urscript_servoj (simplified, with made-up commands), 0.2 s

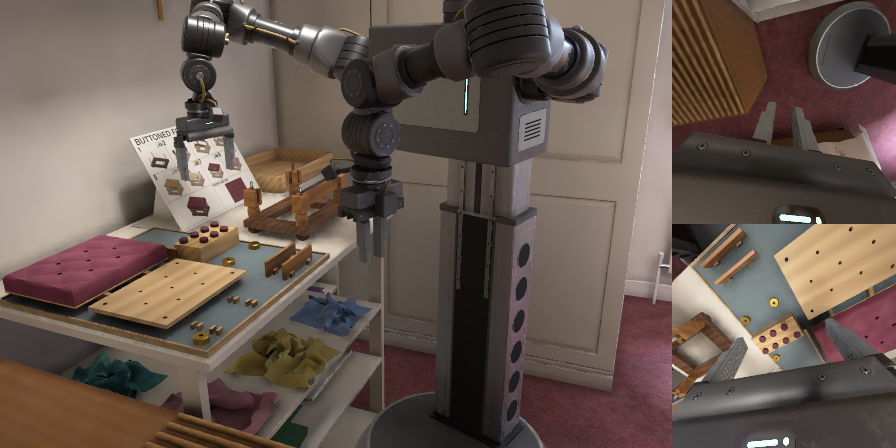R joints 126 57 -126 122 -77 14 -119, 429 -401 253, 0 0 -100, 100 -1 0, 110. L joints 104 13 -109 113 -70 6 93, 449 92 183, 0 0 -100, -99 11 0, 24. Torso joints 776. Base. Camera 1191 712 575, -69 -65 -33, -68 73 -3
right: servoj([2.2074, 0.9943, -2.1992, 2.1206, -1.3393, 0.2428, -2.0803])
right: rq_move(0)
left: servoj([1.8157, 0.2233, -1.9036, 1.9796, -1.2234, 0.1105, 1.6240])
left: rq_move(200)
set_torso([0.776])
set_base([0.000, 0.000, 0.0000])

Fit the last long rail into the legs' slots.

right: servoj([2.2074, 0.9937, -2.1990, 2.1209, -1.3391, 0.2429, -2.0794])
set_base([0.009, 0.000, 0.0196])
